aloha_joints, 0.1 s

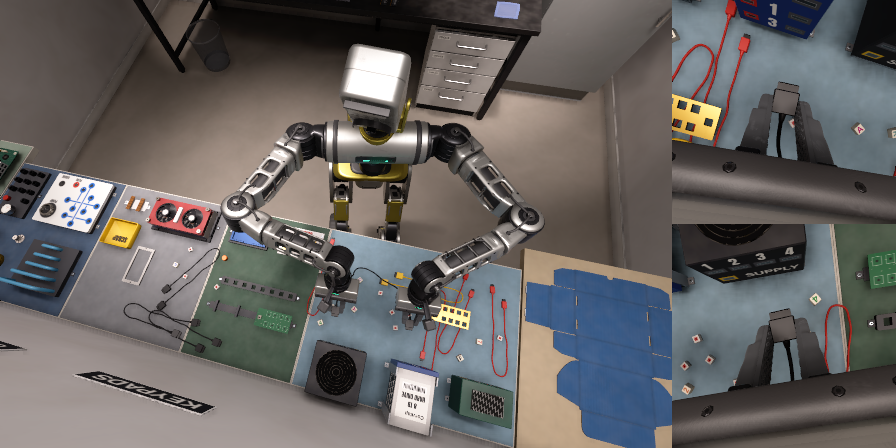R joints 104 30 -94 99 77 -85 77, 524 -104 1024, 43 -6 -90, -13 -99 1, 23. L joints 95 33 -89 96 74 -79 57, 548 110 1002, 43 -6 -90, -13 -99 0, 23. Torso joints 390. Base. Camera 602 -55 1935, -34 -6 -94, -5 100 -5
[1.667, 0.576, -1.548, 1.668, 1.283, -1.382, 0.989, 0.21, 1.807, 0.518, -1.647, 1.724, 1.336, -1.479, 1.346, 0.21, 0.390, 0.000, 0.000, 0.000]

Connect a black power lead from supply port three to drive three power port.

[1.589, 0.523, -1.573, 1.536, 1.228, -1.283, 0.899, 0.00, 1.742, 0.465, -1.680, 1.629, 1.270, -1.423, 1.359, 0.00, 0.390, 0.000, 0.000, 0.000]
